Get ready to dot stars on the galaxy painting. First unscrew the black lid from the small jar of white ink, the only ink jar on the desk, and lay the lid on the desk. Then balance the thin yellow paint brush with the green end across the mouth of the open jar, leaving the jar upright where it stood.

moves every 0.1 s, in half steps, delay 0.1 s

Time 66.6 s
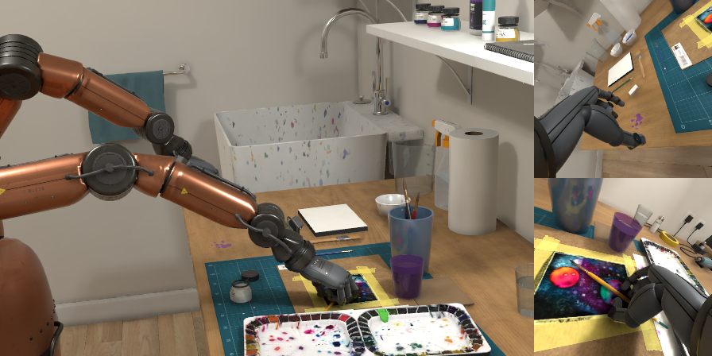C516 R525663589516593532590500456010t514524590i515555591m505536562r492534555e425589580 L460628652500600500421500439040t513497605i513424605m506463562r492466555e381544606

Rt500505500i500495500
hold
hold
Ri501495500
hold
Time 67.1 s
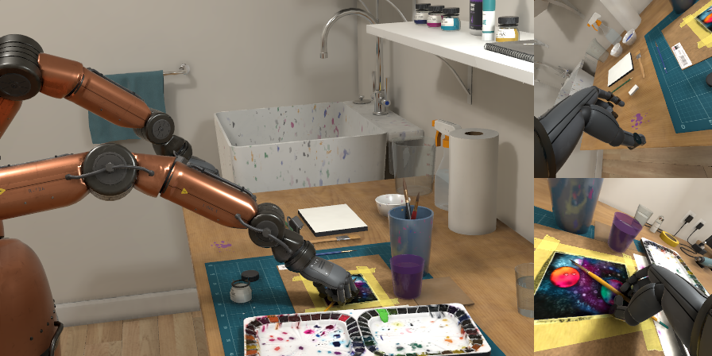C516 R525663589516593532590500456004t515527590i515551591m505536562r492534555e425589580 L460628652500600500421500439040t513497605i513424605m506463562r492466555e381544606

Rt499496500i500496500
Ri500496501
Ri500496501
Rt500498501i501496500
Rt500502500i500499499
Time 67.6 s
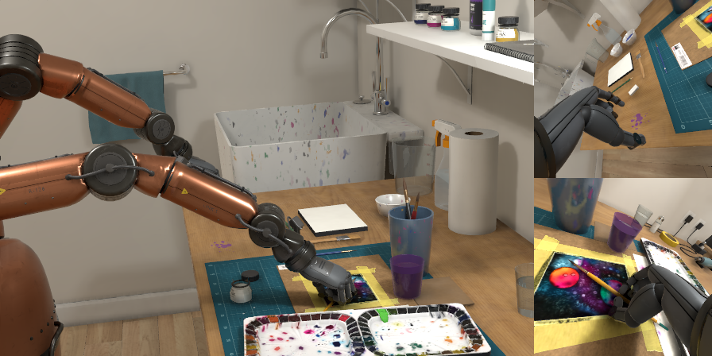C516 R526663589516593532590500456003t514525590i516545592m505536562r492534555e425589580 L460628652500600500421500439040t513497605i513424605m506463562r492466555e381544606

R498506501t501505499i501498498m500500498r500500497
Ri500498498m500500497
R500502500
R501498504t500503500i500498500m500500497r500500498
R502492508m500500497r500500498
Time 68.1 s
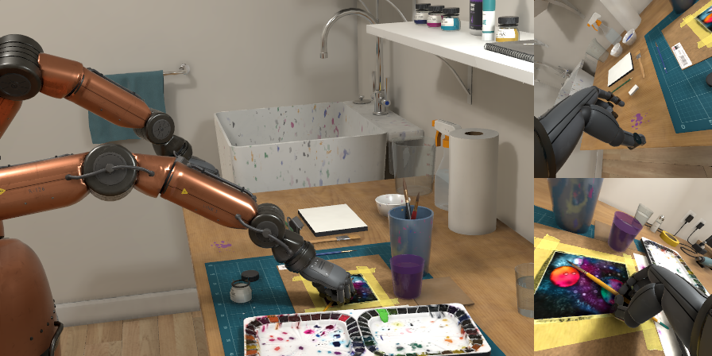C516 R525663589515594532590500456000t515528589i516543590m505536560r492534553e425589580 L460629652500600500421500439040t513497605i513424605m506463562r492466555e381544606

R503486510r500500498
R502482508i500498499m500500498r500501498
R501480504
R501472502
R500460500r500500501
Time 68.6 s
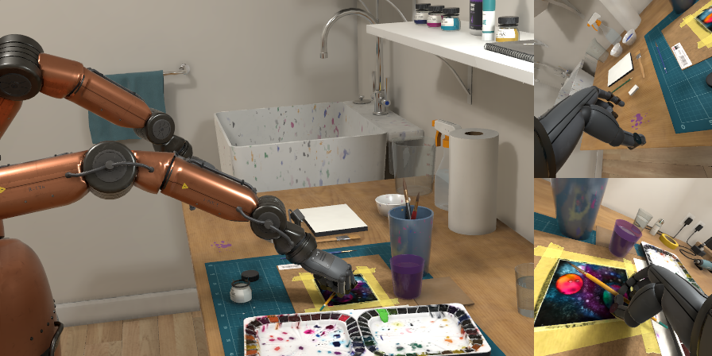C516 R526659591516594532590500456000t515529590i516543591m505537556r492535550e424589580 L460629652500600500421500439040t513497605i513424605m506463562r492466555e381544606

R494444500500496500500
R480428502498488501500
R457432503496480501500
R428458504496476501500
R410482507496472501500
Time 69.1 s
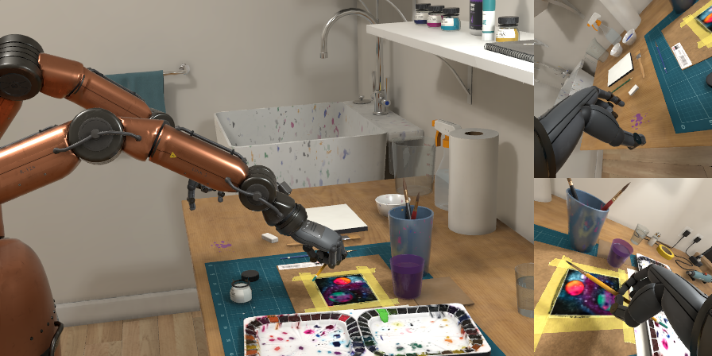C516 R522645591513594532593500463000t515529590i516543591m505537556r492535551e421573579 L460629652500600500421500439040t513497605i513424605m506463562r492466555e381544606

R402494508494470502500
R400498508494470502500
R400500508496470501500i501497499m500500501
R406502506496472501500t500503499r500500499
R411506505496476501500t500504499i501496498m500501499
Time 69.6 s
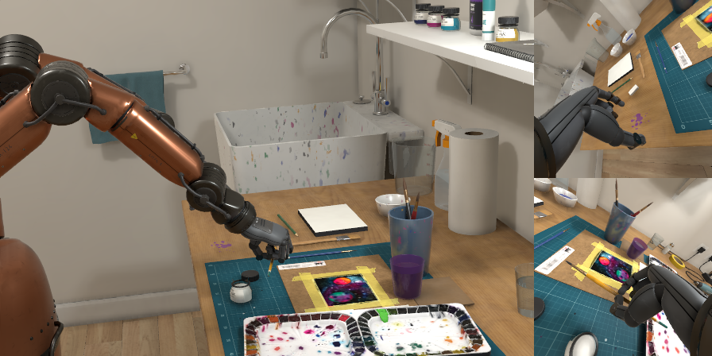C516 R493643594503595530600499491000t515529590i516542591m505536557r492535551e412550566 L460629652500600500421500439040t513497605i513424605m506463562r492466555e381544606

R426508504496482501500r500500498
R444508503498488501500t500503499
R465506502499492503500i500497498r499500500
Rm500499501r500500501
hold
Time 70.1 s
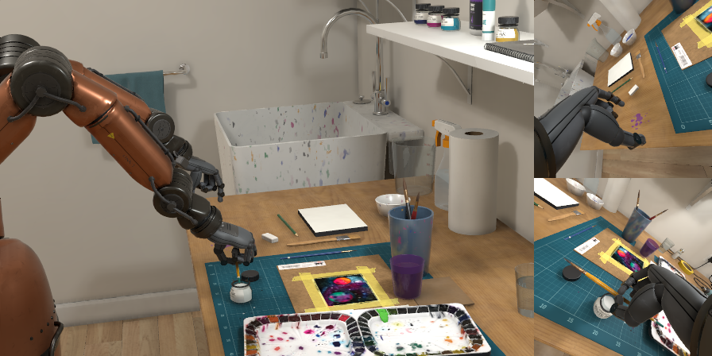C516 R478645595499596527600500504000t515529590i517542591m505537556r491535549e407544558 L460629652500600500421500439040t513497605i513424605m506463562r492466555e381544606

hold
hold
R503514495506500500500
R504528492513500500500
R504528492
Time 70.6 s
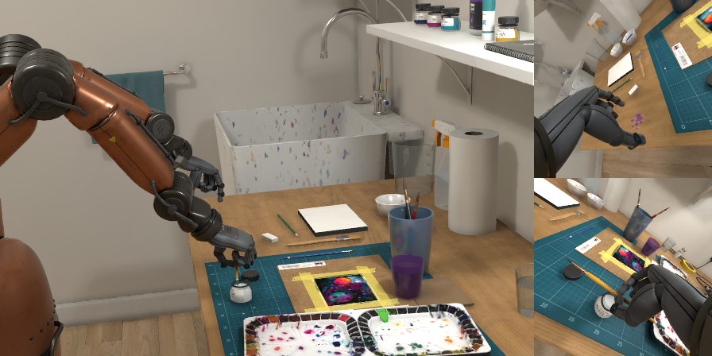C516 R478647594498595530600500504000t515529590i516542591m505536557r492535550e408545556 L460628652500600500421500439040t513497605i513424605m506463562r492466555e381544606

R501520497504500499500
R501516502502500499500
R500514500
R499508498
hold
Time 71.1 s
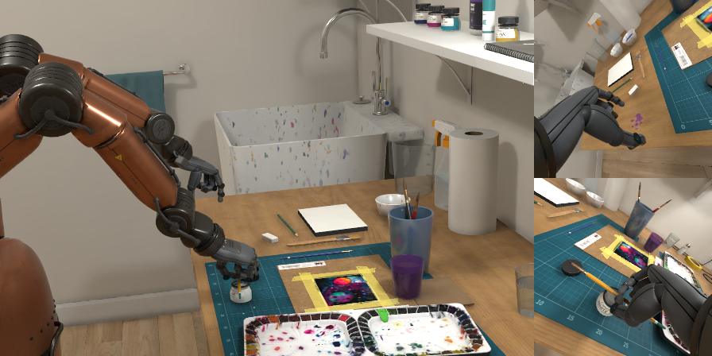C516 R479652594498594534600500504000t515529590i516542591m505536557r492535550e412550550 L460629652500600500421500439040t513497605i513424605m506463562r492466555e381544606

hold
hold
hold
R500500500t500502500i500498499
R500498500t500501500i500499500
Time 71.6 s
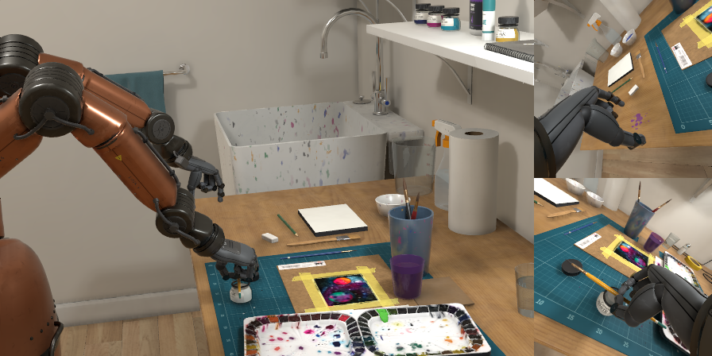C516 R478652594498594533600500504000t515529590i516542591m505536557r492535550e412550550 L460629652500600500421500439040t513497605i513424605m506463562r492466555e381544606

Rt500499500i500501500
Rt500497500i500503500
Rt500495500i500505500
hold
R500494500t500499500i499506500m500500502r500499502
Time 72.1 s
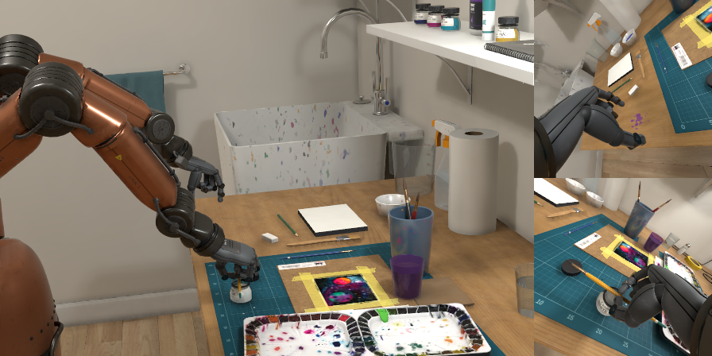C516 R478652594498594533600500504003t515526590i516546591m505536557r492535550e412550550 L460629652500600500421500439040t513497605i513424605m506463562r492466555e381544606

R500486500t500503500m500500504r500499504
R498478501t500503500m500500504r500499504
R498474501m500500504r500500503
R500470500i500501500m500500502r500500502
R500470500
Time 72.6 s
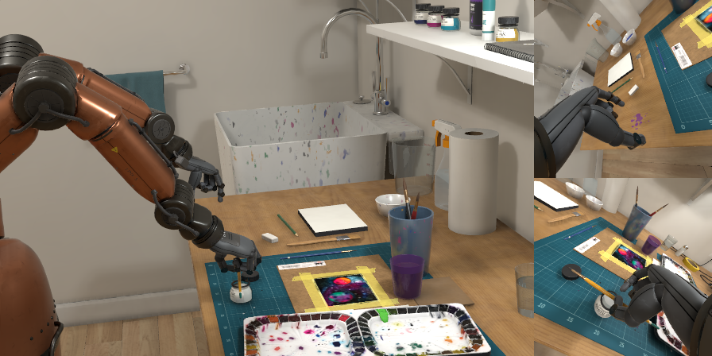C516 R478647594498594533600500504004t515527590i515551592m505536561r492534554e410547550 L460629652500600500421500439040t513497605i513424605m506463562r492466555e381544606

R500480500m500500501
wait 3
R498498501
hold
R499486498t498488500i498512500
R497462497t498482502i497519501
